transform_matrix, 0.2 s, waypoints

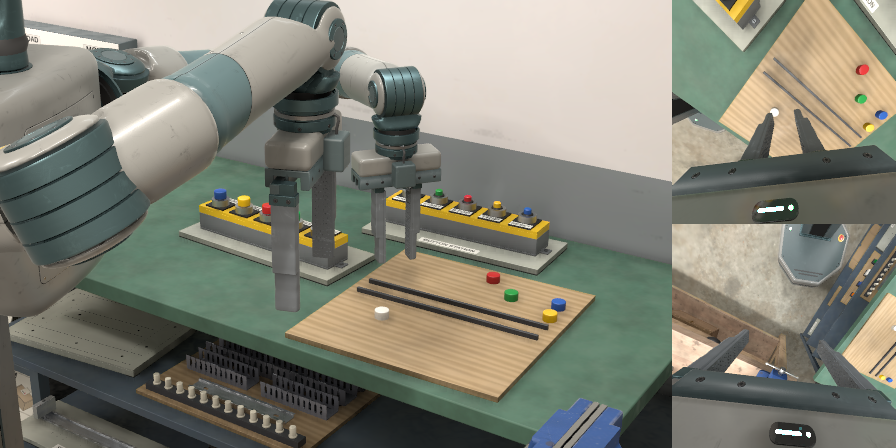R 495 -166 311, 0 0 -100, 0 100 0, 128. L 487 350 113, 1 1 -100, 86 51 1, 39. Base. Camera 807 -1221 820, -24 89 -38, 97 25 0
right matrix: -1.000 0.000 -0.002 0.495 0.000 1.000 -0.001 -0.166 0.002 -0.001 -1.000 0.311; gripper: 0.128
left matrix: -0.512 0.859 0.007 0.487 0.859 0.512 0.008 0.350 0.003 0.010 -1.000 0.113; gripper: 0.039
base: 0.000 0.000 0.000

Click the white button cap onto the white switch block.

right matrix: -1.000 0.000 -0.001 0.495 0.000 1.000 0.000 -0.166 0.001 0.000 -1.000 0.311
left matrix: -0.513 0.859 0.001 0.473 0.859 0.513 0.002 0.324 0.001 0.002 -1.000 0.050
